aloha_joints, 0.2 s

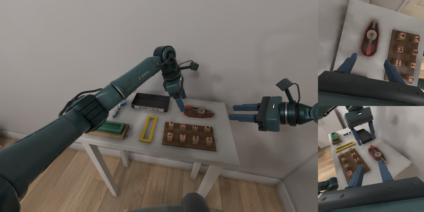R joints 32 46 -23 105 91 -62 137, 517 -161 107, 38 79 -48, 91 -39 9, 40. L joints 68 9 -49 59 -111 92 -49, 588 18 65, 2 -40 -92, -100 -3 0, 75. Torso joints 254. Base. Head 12 41. Camera 112 18 441, 74 16 -65, 21 -98 0
[1.195, 0.153, -0.863, 1.035, -1.931, 1.604, -0.848, 0.68, 0.558, 0.802, -0.406, 1.826, 1.594, -1.076, 2.399, 0.36, 0.254, 0.000, 0.000, 0.000, 0.214, 0.707]

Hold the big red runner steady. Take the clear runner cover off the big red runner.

[1.236, 0.111, -0.899, 0.923, -1.951, 1.612, -0.914, 0.68, 0.750, 0.641, -0.539, 1.607, 1.593, -1.212, 2.301, 0.36, 0.254, 0.000, 0.000, 0.000, 0.213, 0.707]
